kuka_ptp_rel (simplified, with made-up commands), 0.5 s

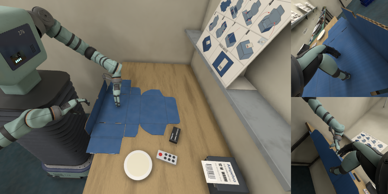R joints -9 44 -39 134 8 -23 28, 301 -84 882, 43 42 -80, 57 56 60, 48, tips 13 9 104, 17 70 105, 4 70 105. L joints 37 28 -41 90 82 -75 -13, 447 47 814, 0 0 -100, -23 97 0, 64, tips 12 -2 105, 17 -79 105, 4 -78 104. Torso joints 287. Base. Camera 618 -539 1405, 1 73 -68, 100 2 3

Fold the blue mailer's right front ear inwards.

R: PTP_REL {A1 -15.45, A2 1.03, A3 8.80, A4 -6.03, A5 -6.45, A6 11.38, A7 -2.06}
R: GRIP(64.4)
R: SET_thumb({thumb_x -0.2, thumb_y -9.6, thumb_z 0.1})
R: SET_index({index_x 0.1, index_y 9.8, index_z 0.1})
R: SET_middle({middle_x 0.0, middle_y 10.2, middle_z 0.0})
L: GRIP(65.1)
